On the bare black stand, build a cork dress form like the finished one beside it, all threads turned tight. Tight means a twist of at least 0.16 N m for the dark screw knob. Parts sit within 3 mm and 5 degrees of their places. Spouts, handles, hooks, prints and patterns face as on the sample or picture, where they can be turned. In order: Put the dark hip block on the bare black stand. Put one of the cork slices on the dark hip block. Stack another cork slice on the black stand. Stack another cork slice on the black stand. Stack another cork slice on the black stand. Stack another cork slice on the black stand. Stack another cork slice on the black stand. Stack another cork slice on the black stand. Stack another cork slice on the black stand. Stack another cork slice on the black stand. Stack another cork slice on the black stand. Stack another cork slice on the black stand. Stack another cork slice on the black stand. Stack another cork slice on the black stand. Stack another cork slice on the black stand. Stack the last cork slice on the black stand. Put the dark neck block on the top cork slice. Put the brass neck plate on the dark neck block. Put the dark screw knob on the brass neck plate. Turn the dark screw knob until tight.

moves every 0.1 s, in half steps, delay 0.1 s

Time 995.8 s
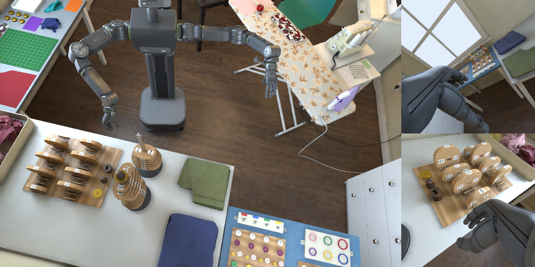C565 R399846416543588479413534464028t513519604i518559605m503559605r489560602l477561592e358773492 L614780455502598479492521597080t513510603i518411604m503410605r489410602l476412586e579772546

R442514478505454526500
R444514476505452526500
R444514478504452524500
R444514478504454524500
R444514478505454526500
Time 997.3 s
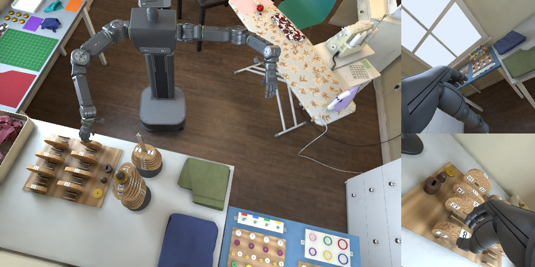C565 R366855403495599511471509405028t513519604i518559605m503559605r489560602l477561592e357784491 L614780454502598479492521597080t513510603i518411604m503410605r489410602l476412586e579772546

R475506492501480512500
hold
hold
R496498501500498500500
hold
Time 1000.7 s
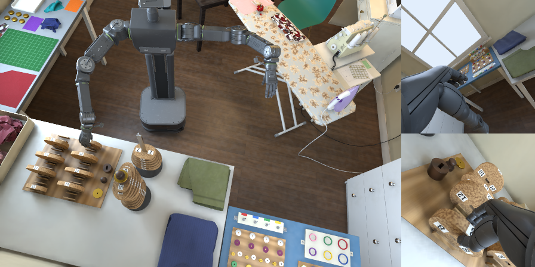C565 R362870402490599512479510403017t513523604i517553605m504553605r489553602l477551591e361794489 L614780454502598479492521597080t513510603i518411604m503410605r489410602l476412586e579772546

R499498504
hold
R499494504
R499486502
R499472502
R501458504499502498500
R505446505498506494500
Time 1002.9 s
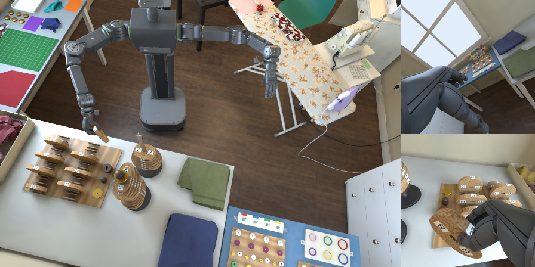C565 R383831404547588490436526428017t514524604i518554605m504553605r490552602l478551591e350776497 L614780455502598479492521597080t513510603i518411604m503410605r489410602l476412586e579772546

R546438508494538462500l499501500
R550442509494538464500
R555444510492536465500
R556446509492536465500
R556448509492536463500
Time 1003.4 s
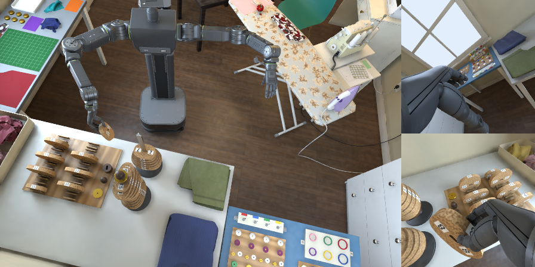C565 R394818405562573472427540444017t514524604i518554605m504553605r490552602l477552591e349772499 L613780455502598479492521597080t513510603i518411604m503410605r489410602l476412586e579772546

R558448509494538462500
R558448509494538462500
R558448509494538462500e515478494
R558448509492536463500
R558446509492536463500
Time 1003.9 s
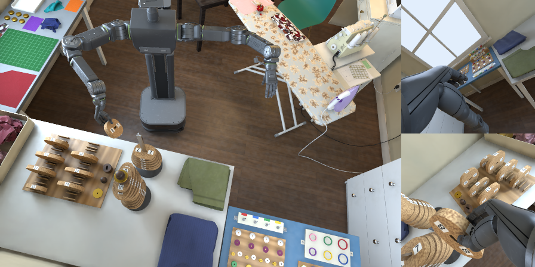C565 R406808405568554451427557461017t514524604i518554605m504553605r490552602l477552591e350769499 L614780455502598479492521597080t513510603i518411604m503410605r489410602l476412586e579772546

R559448511492536463500
R558446509494536462500
R561448510494538462500
R561448510494538462500
R561448512492538465500
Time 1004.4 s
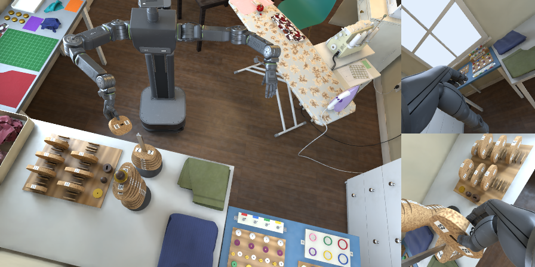C565 R418796406565534432436573476017t514524604i518554605m504553605r490552602l477552591e354765497 L614780455502598479492521597080t513510603i518411604m503410605r489410602l476412586e579772546

R561448512492536465500
R561448512492536465500
R561448512492536463500e550478478
R561448512492538463500e556474478
R563448512492538463500e561474479
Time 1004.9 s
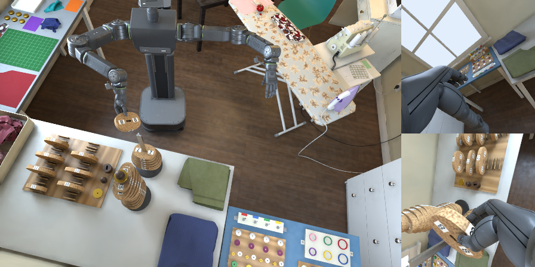C565 R430786407551517416451586487017t514524604i518554605m504553605r490552602l477552591e362761493 L614780455502598479492521597080t513510603i518411604m503410605r489410602l476412586e579772546

R563448512494538462500
R563448512494538462500
R563446512494538462500e574472484
R563446512492536463500t499519493m499496499e581458492
R563446512492536463500e588444503
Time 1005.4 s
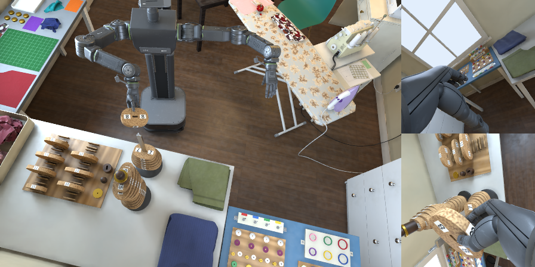C565 R443775409530502405471596493017t514524604i518554605m504553605r490552602l477552591e374756489 L614780454502598479492521597080t513510603i518411604m503410605r489410602l476412586e579772546

R563448512492536465500e591446506
R559450511493534467500e589452509
R552456509494530471500e584460510
R537466506496524476500e567472509
R524474506495516483500
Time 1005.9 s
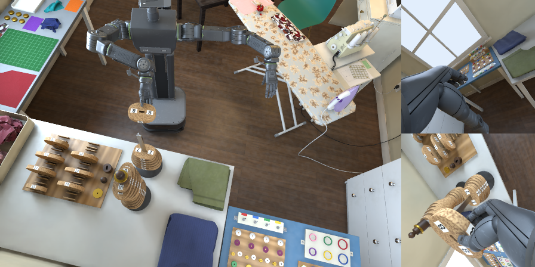C565 R455765410505494400493600493017t513524604i518554605m503554605r490553602l477552591e391746490 L614780455502598479492521597080t513510603i518411604m503410605r489410602l476412586e579772546

R512484505497510490500
hold
hold
hold
hold
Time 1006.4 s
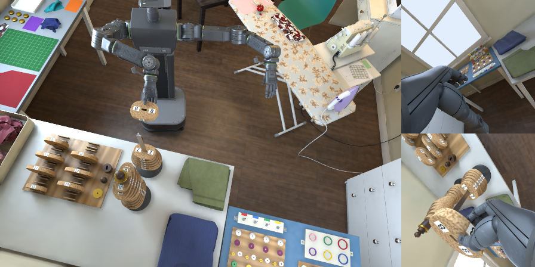C565 R458762410497492400500600492017t513524604i518554605m503554605r490553602l477552591e397743491 L614780454502598479492521597080t513510603i518411604m503410605r489410602l476412586e579772546

R495500489
R490500472501500502500
R484502442499500504500
R480504420500500506500
R477506407500500508500
R476506405500500508500
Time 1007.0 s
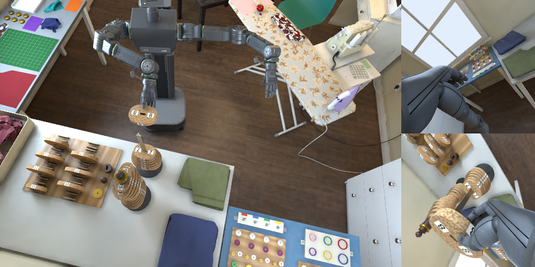C565 R457763403497492400498600492017t513524604i518554605m503554605r490553602l477552591e399746489 L614780455502598479492521597080t513510603i518411604m503410605r489410602l476412586e579772546

R478506419
R483506436499500504500
R486506456
R491508474
R492514488
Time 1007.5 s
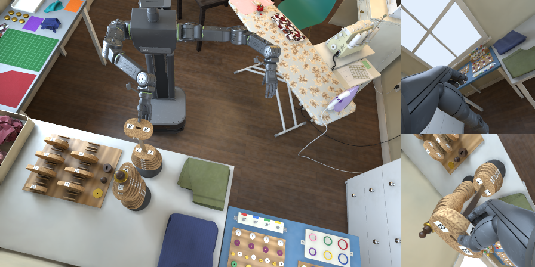C565 R453764387497493400494600493017t513524604i518554605m503554605r490553602l477552591e408754486 L614780454502598479492521597080t513510603i518411604m503410605r489410602l476412586e579772546

R495518497
R496522501
R497528503
R497532503
R497536503
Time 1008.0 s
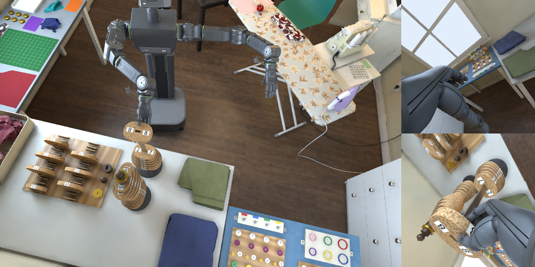C565 R453768385497492400494600493017t513524604i518554605m503554605r490553602l477552591e409756485 L614780454502598479492521597080t513510603i518411604m503410605r489410602l476412586e579772546

R497538503
R497538503
R497530503
R497524505
hold
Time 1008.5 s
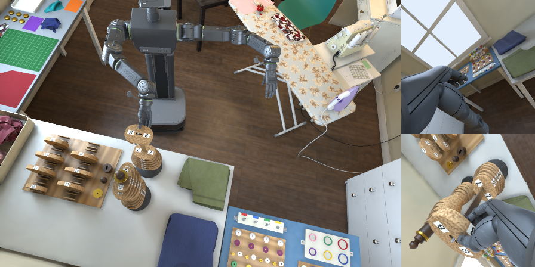C565 R453775384497492400494600492017t513524604i518553605m503553605r490553602l477552591e407759484 L614780455502598479492521597080t513510603i518411604m503410605r489410602l476412586e579772546

hold
R497500503
hold
hold
R497514503
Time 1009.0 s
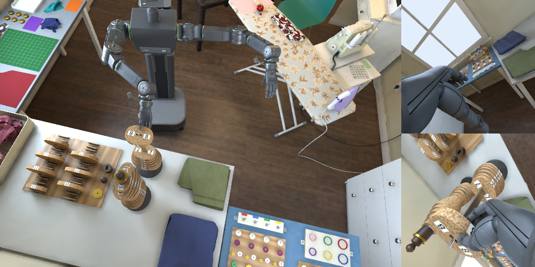C565 R453777384497493400494600493017t513524604i518554605m503554605r490553602l477552591e406759483 L614780454502598479492521597080t513510603i518411604m503410605r489410602l476412586e579772546

R497532503
R497566503
R497594503
R497620503
R497634503e504554484
